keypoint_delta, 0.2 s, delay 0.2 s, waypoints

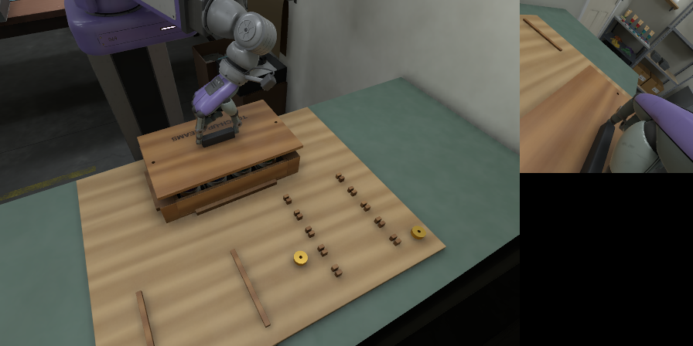R -102 459 520, 0 100 0, -90 0 -44, 46, tips 15 0 122, 15 89 122, 7 32 69, -8 29 64, -17 31 57. Base. Camera 1384, 0 75 66, 100 0 0

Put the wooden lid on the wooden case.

R496510496489500497515501509t501528498i502476500m500500500r500500498l501500501 B500499500
